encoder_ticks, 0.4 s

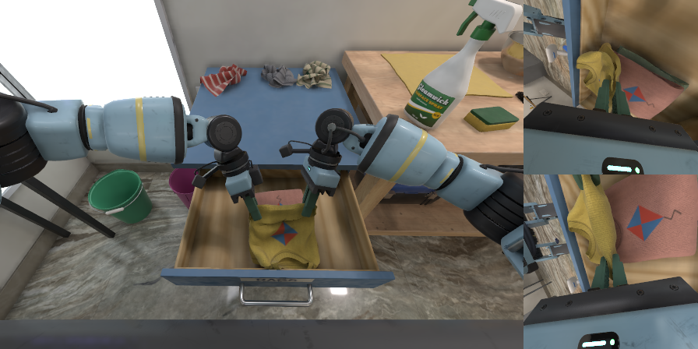R joints 97 30 -74 91 -80 98 -30, 448 -109 122, -46 20 -86, 88 5 -47, 8. L joints 121 21 -110 90 126 -65 -27, 438 13 123, -43 -34 -84, 88 6 -47, 7. Torso joints 354. Base. Head 0 52. Camera 207 0 569, 62 0 -79, 0 -100 0
3150,2388,1211,3079,1134,3165,1712,8,3429,2283,799,3069,3482,1314,1743,7,354,0,0,2048,2048,2639

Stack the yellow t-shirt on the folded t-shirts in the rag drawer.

3149,2374,1203,3040,1093,3143,1668,5,3416,2274,796,3037,3450,1329,1725,5,354,0,0,2048,2048,2638
